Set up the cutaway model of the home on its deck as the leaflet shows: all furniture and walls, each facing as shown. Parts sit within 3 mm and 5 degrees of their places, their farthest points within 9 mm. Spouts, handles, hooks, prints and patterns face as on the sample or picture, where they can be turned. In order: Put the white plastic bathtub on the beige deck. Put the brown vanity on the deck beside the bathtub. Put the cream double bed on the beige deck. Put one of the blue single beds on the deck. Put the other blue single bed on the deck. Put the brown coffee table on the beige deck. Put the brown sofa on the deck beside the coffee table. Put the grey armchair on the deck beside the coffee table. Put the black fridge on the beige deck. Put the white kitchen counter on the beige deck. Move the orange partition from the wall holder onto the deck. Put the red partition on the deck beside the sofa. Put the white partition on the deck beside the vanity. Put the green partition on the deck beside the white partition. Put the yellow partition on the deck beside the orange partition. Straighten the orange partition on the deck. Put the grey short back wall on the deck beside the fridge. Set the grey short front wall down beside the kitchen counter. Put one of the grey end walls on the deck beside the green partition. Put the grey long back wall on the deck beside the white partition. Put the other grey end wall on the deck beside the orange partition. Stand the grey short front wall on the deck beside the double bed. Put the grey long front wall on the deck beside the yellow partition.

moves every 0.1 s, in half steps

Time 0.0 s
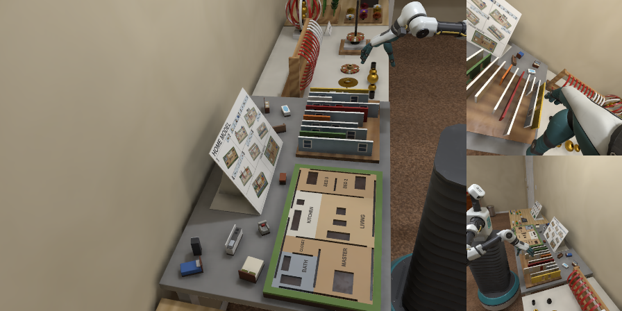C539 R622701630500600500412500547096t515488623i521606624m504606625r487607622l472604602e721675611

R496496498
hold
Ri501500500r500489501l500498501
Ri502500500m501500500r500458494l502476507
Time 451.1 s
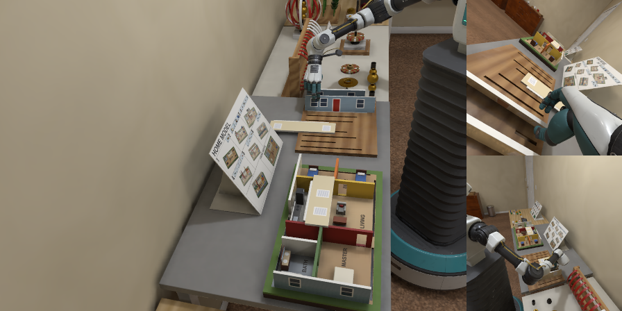C539 R565746652497599488477487404034t515522625i524571626m506572625r490540566l478539560e642674700

R503496501
hold
R502496499
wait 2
R499496496t500506500i500494500m500495500
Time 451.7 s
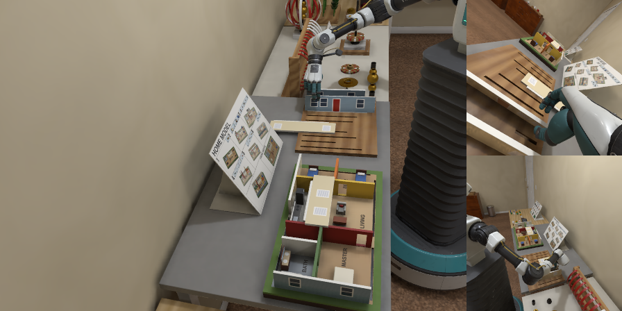C539 R565746652497599488477487404034t515523625i524571626m506571625r490540566l478539560e642674700

R500496493
R500496490502502499500t500505500i500494500m500495500
R500498490t500505500i500494500m500495500
R499498488500500500500t500505500i500494500m500495500
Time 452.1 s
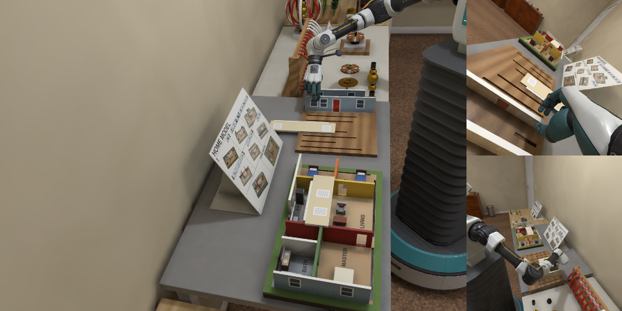C539 R564746651498599488476488404019t515530625i524563626m506564625r490540566l478539560e642675699

R499500488t500505500i500494500m500495500
R498500490t500505500i500494500m500495500
R500500493t500505500m500495500
R501500494t500503499i499497499m500499499
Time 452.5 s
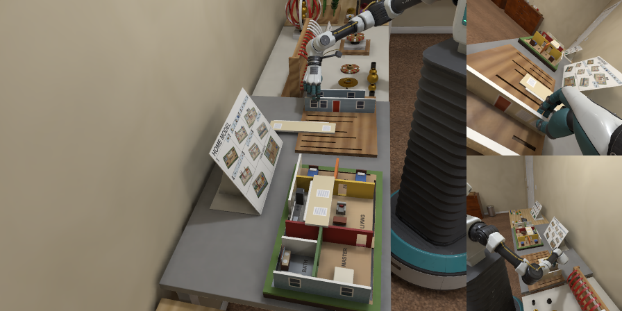C539 R564746649497599488476488404007t515535625i524557626m506558625r490540566l478539560e642677698

R501500494t501510497i499494498m500495498r500500498l501501498
Rt501516494i498491497m500493497r500500497
R502498499t502518493i498490496m499492497l501501497
Ri498490496r500500497
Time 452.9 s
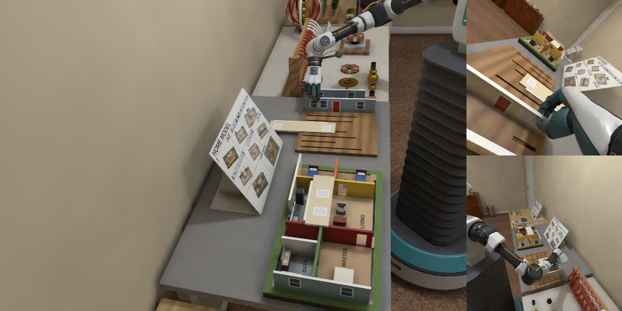C539 R564747649497599488476488404003t515538624i524556625m506556624r490540563l479540557e642678697

Rt501515494r500500497l501500498
Rt501514495m500494498r500500497l500500498
Ri498491497r500500497l500500498
Rl500500498
Rt503522491m500495497r500501498
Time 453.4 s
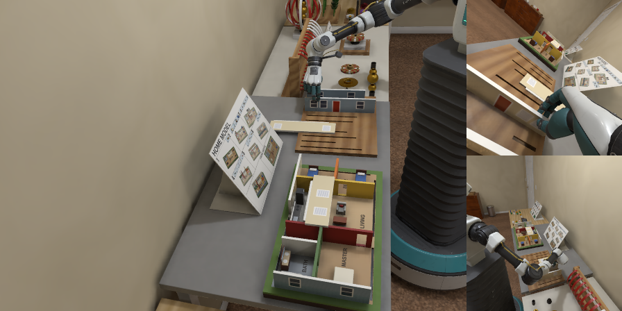C539 R564747649497599488476488404003t515537624i524555626m506556625r490540559l479540554e642678697

hold
hold
hold
Rm499493497
Rt503520492
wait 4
Rt501510496i499495498m500496498
Rt500500499i500499500m500499500
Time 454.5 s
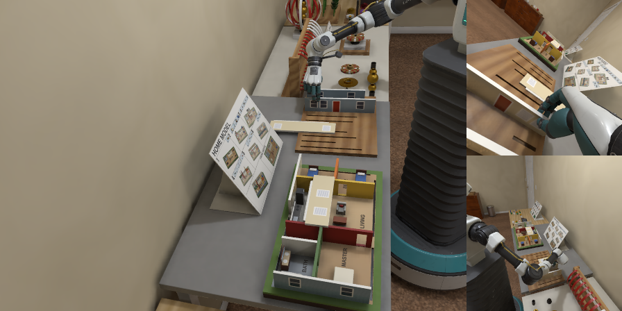C539 R564747649497599488476488404003t516539624i524557626m506557625r490541558l479540553e642678697

Rt500498500i500502500m500502500
Rt500497500i500504500m500505500
Rt500490500i501513500m500511500r500500502l500500502
R501494497t500477500i499521499m500522500l500500503
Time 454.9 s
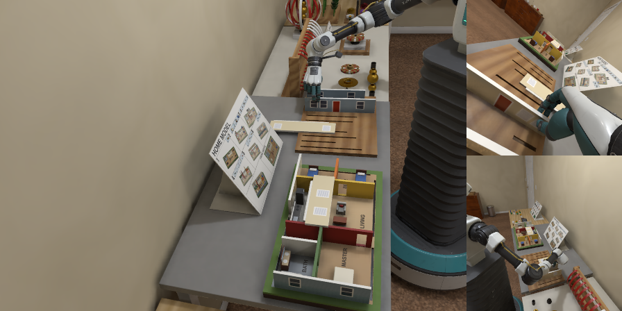C539 R564747649497599488476488404014t515534624i524562626m506563625r490541559l478540554e642678697

R501482497t500469501i499526500m500527501l500500503
R499466496t500467501i499529500m500532501r500500502l500500503
R485454481503500501500t500477500m500521500
R468450464504500499500i500512499r500500502
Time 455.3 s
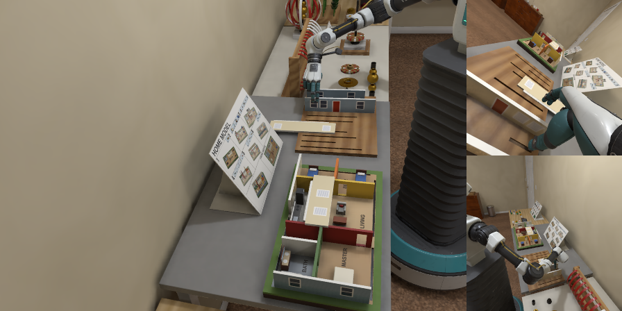C539 R563741648497599489476488404087t515495625i524597626m506598626r490541562l478540557e641675699

R448464443506500498500r500500502l501500501
R435482431509500499500r500500502l501500501
R428496421510500498500r500500502
R428506421510502498500r500500502l500499501
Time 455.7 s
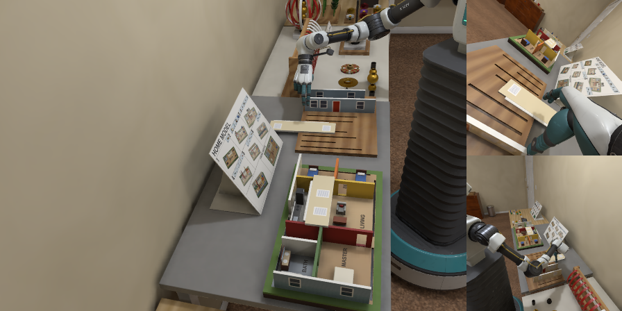C539 R550737635499600494476494403094t515492624i524601626m506601625r490541564l479540559e632687679

R432524426509500499500r500500502
R441544436509500499500
R461564454507500500500
R480576475
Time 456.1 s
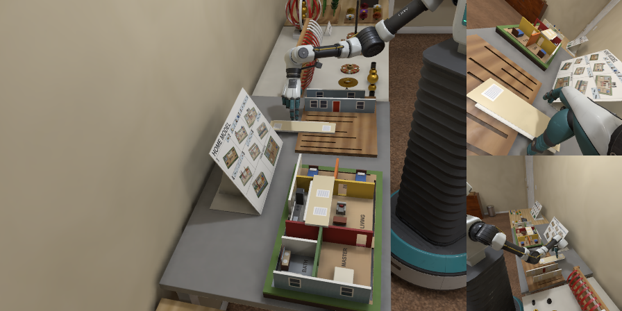C539 R538746622501600499476499403094t515492624i524601626m506601625r490540566l478539559e619689653

R494570492
R500550500
R504524502
R506506501501500502500
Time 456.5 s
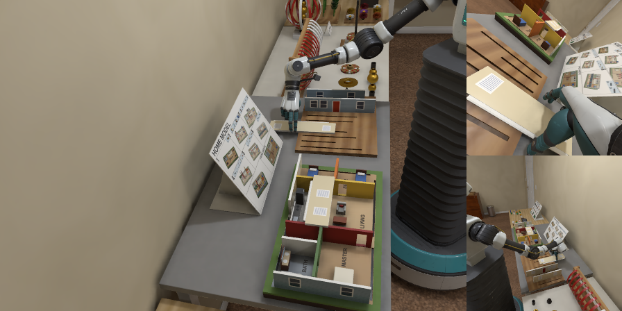C539 R537757621500600500476500403094t515492624i524601626m506601625r490540566l478539559e616687646

hold
hold
hold
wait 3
R503506501
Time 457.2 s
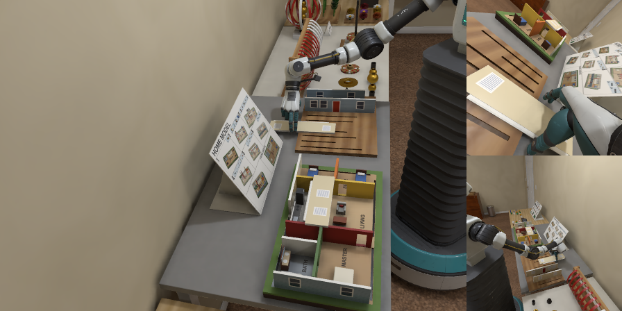C539 R537757621500600500476500403094t515492624i524601626m506601625r490540566l478539559e616687646

R503514501
R504516499
R504512499
hold
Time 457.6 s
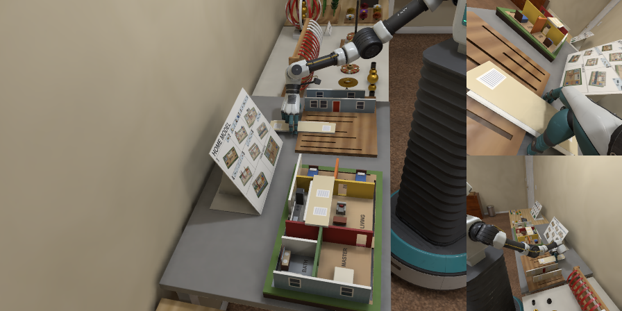C539 R537762622500600500476500403094t515492624i524601626m506601625r490540566l478539559e615685644

hold
hold
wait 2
R503496501t500504500i500496500m500495500
hold
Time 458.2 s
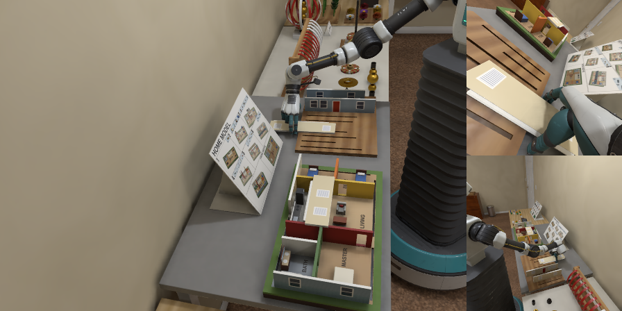C539 R537762622500600500476500403088t515495625i523598626m506598625r490540566l478539559e614685644

Rt500504500i500496500m500495500
Rt500504500i500497500m500495500
Rt500504500i500497500m500495500
Rt500504500i500497500m500495500
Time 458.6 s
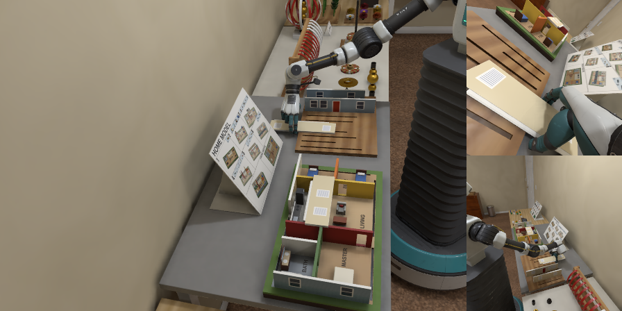C539 R537762622500600500476500403078t515500625i523594626m506592625r490540566l478539559e614685644

Rt500504500i500497500m500495500
Rt500504500i500497500m500499500
Rt500499500i500497500
Rt499500500i500501500
Rt500512500i500497500m500494499r500500499l501500499
Rt501524500i500491501m500488499r500500497l501500497
Rt502531498i499486500m500485498
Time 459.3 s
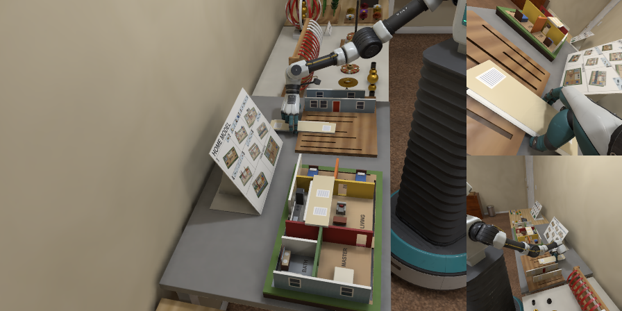C539 R537762622500600500476500403073t515503625i524591626m506591625r490540564l479539557e614685644

Ri499486500m500485498r500500497l501500497
Ri499485500m500483498r500500497l501501497
hold
Rt501530497m499484498r500500497l500500498
Rl500500498
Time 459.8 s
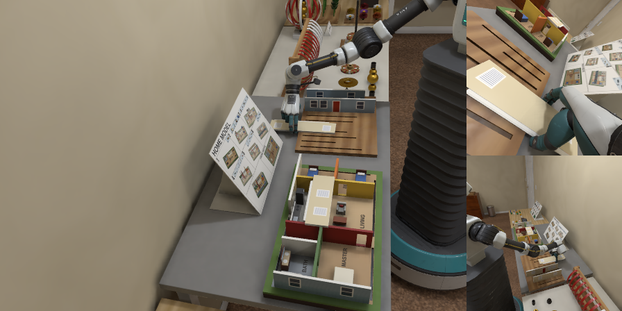C539 R537762622500600500476500403072t516503625i524590626m506590625r490540560l479539554e614685644

Rr500501497
R506494498
Rl500501499
Rr499501499
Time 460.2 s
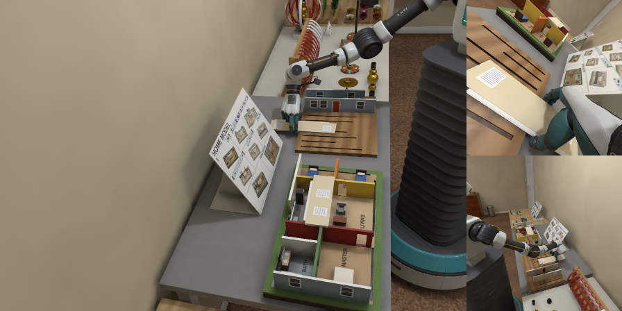C539 R537762622500600500476500403072t516504625i523590626m506590625r490542557l479541552e615685644

hold
hold
Rr500501499l501498502
hold
hold
Rl501499501
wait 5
R504484499
R504470499
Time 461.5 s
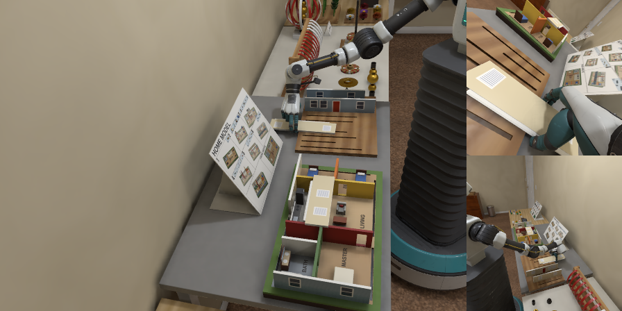C539 R537760621500600500476500403072t516504625i523590626m506590625r490542557l479538554e615686644

R504458499
R506456498
R506468498
hold
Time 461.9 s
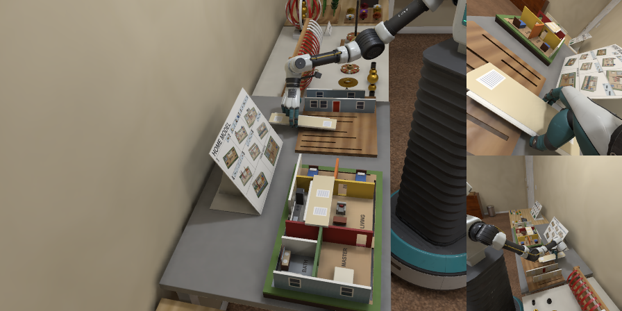C539 R537754621500600500476500403072t516504625i523590626m506590625r490542557l479538554e618689648

hold
hold
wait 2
R503476501
R506458505500498500500
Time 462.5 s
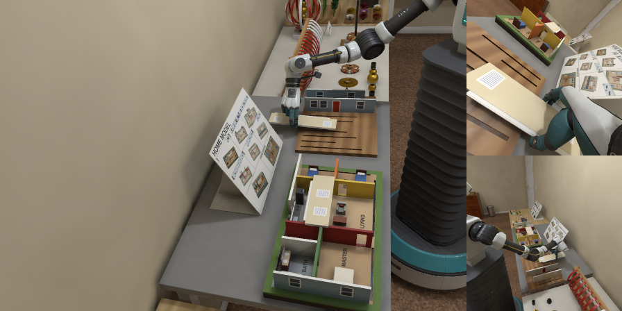C539 R537753621500600500476500403072t516504625i523590626m506590625r490542557l479538554e618689649

R519438521500492500500
R536432538501484497500
R554438560501474497500
R567454575501468497500
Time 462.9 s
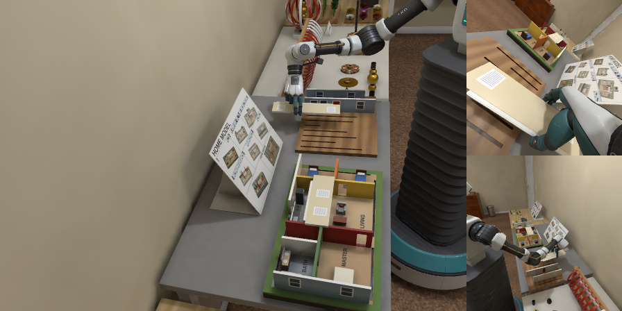C539 R543741629500600501486501401072t516504625i523590626m506590625r490542557l479538554e622689661

R575468584501464497500
R576474586499462496500
R576476586501462494500
R575476584502462496500
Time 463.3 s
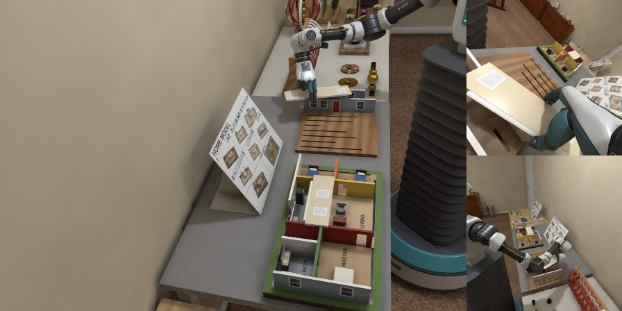C539 R558736646502600502512501401072t516504625i523590626m506590625r490542557l479538554e629683681

R575476584501462497500
R576476586501462497500
R574476585502464496500
R569478579502466496500
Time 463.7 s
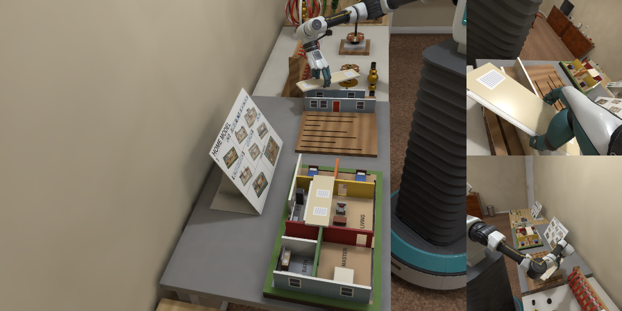C539 R573732663502600504538502407072t516504625i523590626m506590625r490542557l479538554e635667700

R555482562501472497500
R539484546501480497500
R520490522502490499500
R508494509502496499500
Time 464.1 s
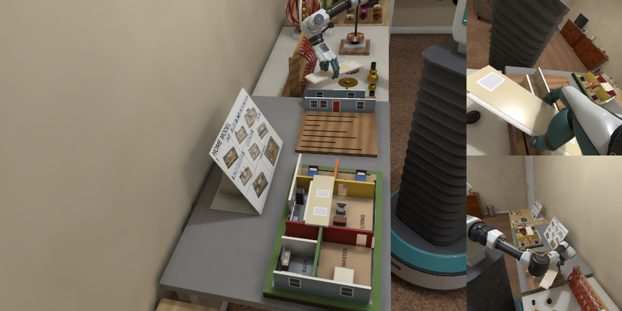C539 R581729673503600505551502414072t516504625i523590626m506590625r490542557l479538554e636652707

hold
hold
hold
hold
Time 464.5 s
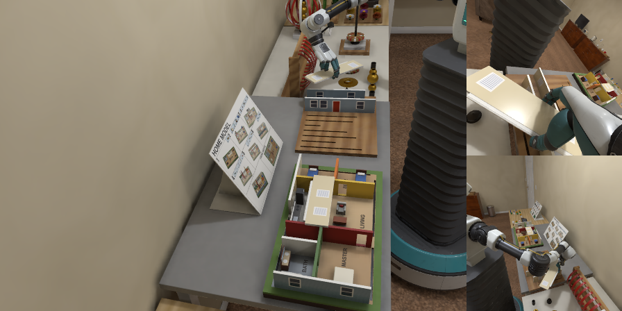C539 R581729673503600505551502414072t516504625i523590626m506590625r490542557l479538554e636652707

hold
hold
R501496497
hold
hold
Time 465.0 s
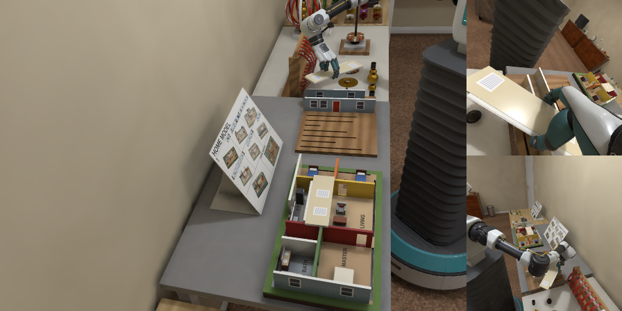C539 R581729673503600505551502414072t516504625i523590626m506590625r490542557l479538554e636653707

hold
B502501503
B506506510
B513513522
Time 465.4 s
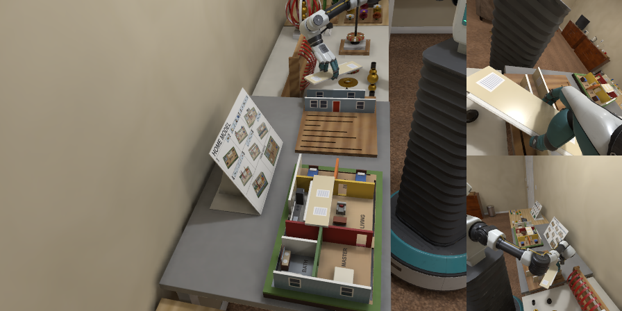C539 R579730670503600504553502415072t516504625i523590626m506590625r490542557l479538554e634653705

B521520534
B528527545
B534533554
B538538563
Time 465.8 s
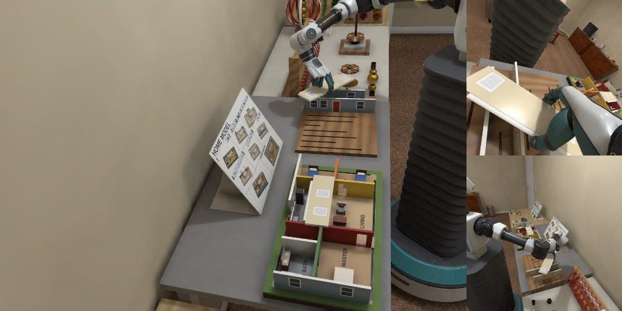C539 R566729634503600505564502423072t516504625i523590626m506590625r490542557l479538554e618653681

R503496498 B542542569
B545546576
B547548580
B547549581
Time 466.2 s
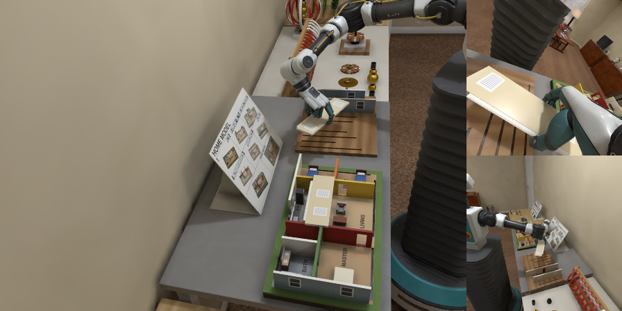C539 R556729577501600506580502440072t516504625i523590626m506590625r490542557l479538554e596652636

B548550582
B546548578
B545546576
B542542570
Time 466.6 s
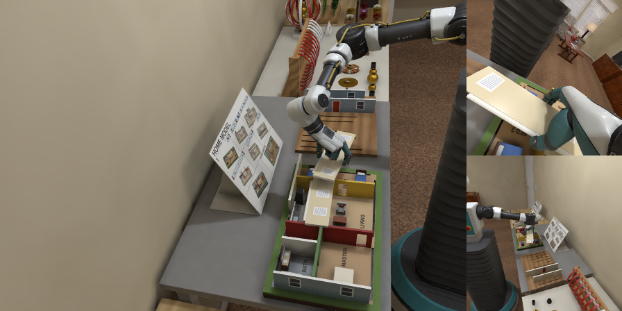C539 R559729516500600506591502459072t516504625i523590626m506590625r490542557l479538554e585652582

B537537563
B532533554
B528528546
B522521535
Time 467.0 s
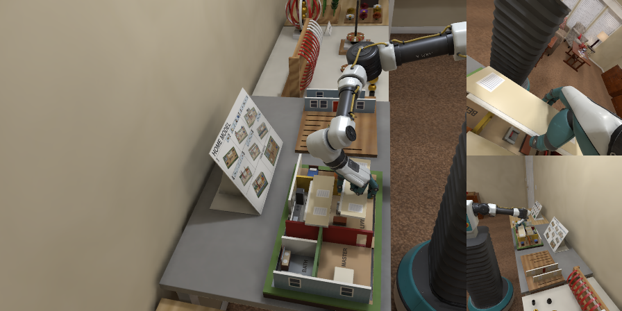C539 R569729478499600506596503474072t516504625i523590626m506590625r490542557l479538554e585652543

B514513524
B507506512
hold
hold
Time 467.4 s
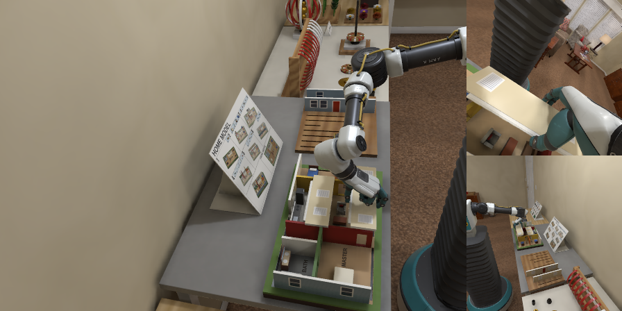C539 R571730471499600506597502477072t516504625i523590626m506590625r490542557l479538554e585652533

hold
hold
hold
hold
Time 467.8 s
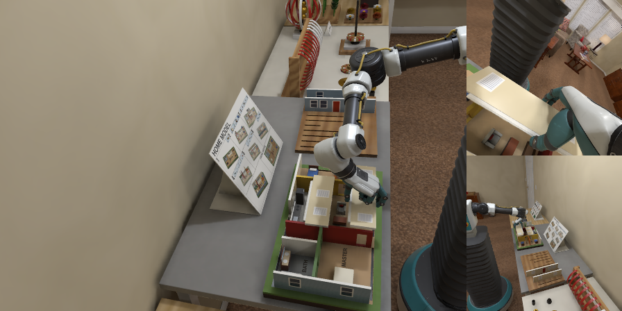C539 R571729471499600506597502477072t516504625i523590626m506590625r490542557l479538554e585652533

hold
hold
R496504505
R492514506500502500500
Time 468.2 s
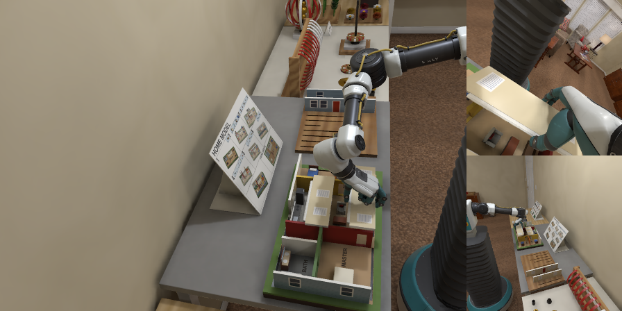C539 R570730471499600506597502477072t516504625i523590626m506590625r490542557l479538554e586653533

R491520504
R494518502
R500510500
hold
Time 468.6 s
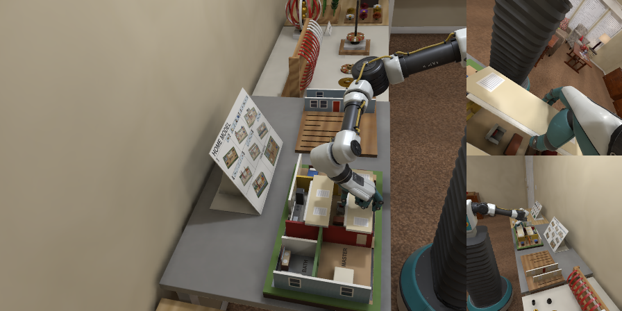C539 R569734471499600506597502476072t516504625i523590626m506590625r490542557l479538554e588660533

hold
hold
R501502502504500499500
R500510500508502497500
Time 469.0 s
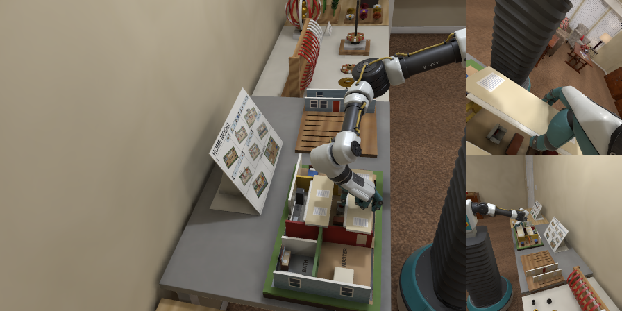C539 R569735472500600507597502476072t516504625i523590626m506590625r490542557l479538554e588661532

R502520496509502496500
R503522498
R504518499504500499500
R503510501
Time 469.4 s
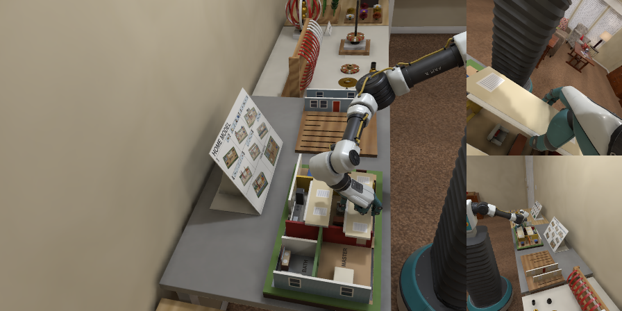C539 R569740472502599511597501475072t516504625i523590626m506590625r490542557l479538554e591670528

R503504501
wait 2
Rt500515500i500493501m500492500l500500501
Rt501500500i500499500m500499500l500500501
Rt500498500i500502500m500502500l501500500
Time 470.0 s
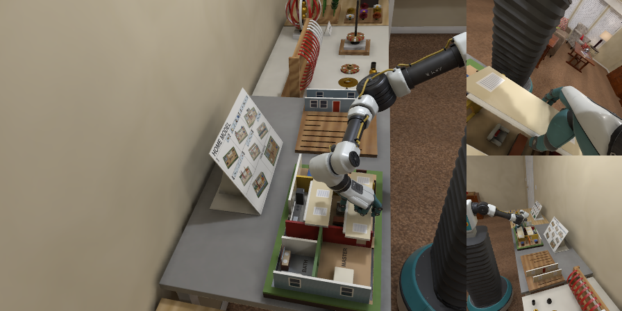C539 R569740472502599511597501475075t516502625i523591626m506591625r490543557l479538554e592671528

Rt500496500i500504500m500504500l501500500
Rt499495500i500507500m500507500r500499502l500500501
Ri500505500r500499504l500500503
Ri500502500r500499503
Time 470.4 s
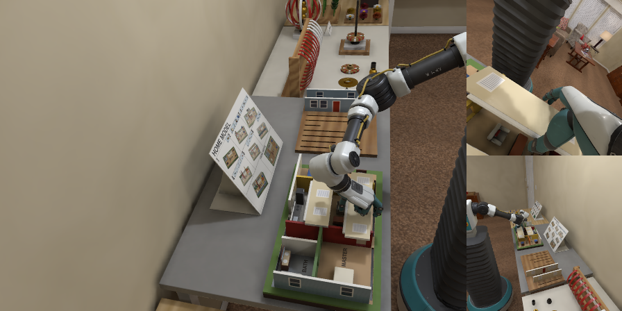C539 R569740472501599512597502475087t515496625i524598626m506598625r490542559l479538556e592671528

Rr500499506
R503494501l500500501
R503490501r500499505l500500501
R502480499m501500500r500500502
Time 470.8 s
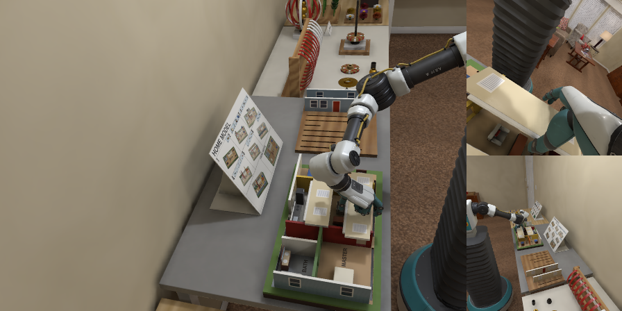C539 R569739472501599512597502475087t515496624i524598626m506598625r490540565l479538558e591671528

R502474499l501501501
R503470501r500500501
R503470501l500501501
R503478501
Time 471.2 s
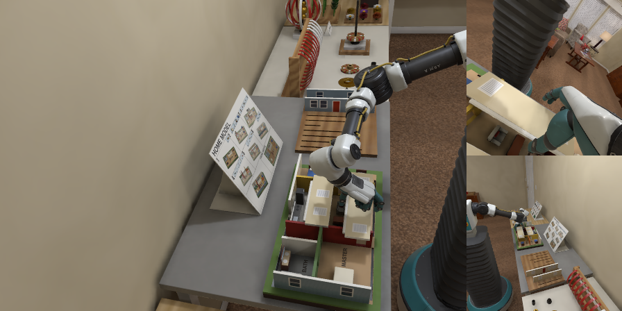C539 R569734471501599512597502475087t515496624i524598626m507598625r490540566l479539559e589666530

Rl500500501
hold
hold
R505484497501500504500t500511500i500490499m500488500
R508470490502498510500
